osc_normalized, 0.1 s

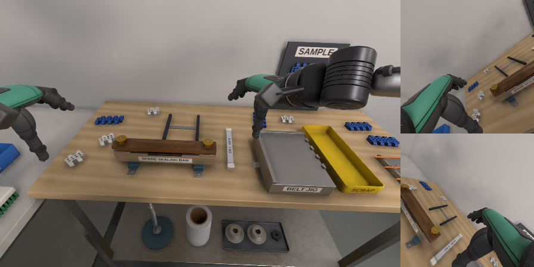R 491 -201 1056, 33 8 -94, 92 19 34, 96, tips 15 -12 123, 21 106 124, 4 106 125, -13 107 122, -28 104 102. L 494 207 1059, 34 -7 -94, -92 19 -35, 96, tips 15 12 123, 21 -106 124, 4 -106 125, -13 -107 122, -28 -104 102. Base. Head -12 31. Camera 148 -17 1295, 76 -17 -63, -20 -98 3

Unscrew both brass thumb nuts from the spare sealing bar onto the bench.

[0.000, 0.000, 0.000, 0.000, 0.000, 0.000, -1.00, 0.000, 0.000, 0.000, 0.000, 0.000, 0.000, 0.000, 0.000, 0.000, 0.000, 0.000, 0.000, 0.000, 0.000, 0.000, 0.000, 0.000, 0.000, 0.000, 0.000, 0.000, -1.00, 0.000, 0.000, 0.000, 0.000, 0.000, 0.000, 0.000, 0.000, 0.000, 0.000, 0.000, 0.000, 0.000, 0.000, 0.000, 0.054, 0.147, -0.077, 0.000, 0.000]
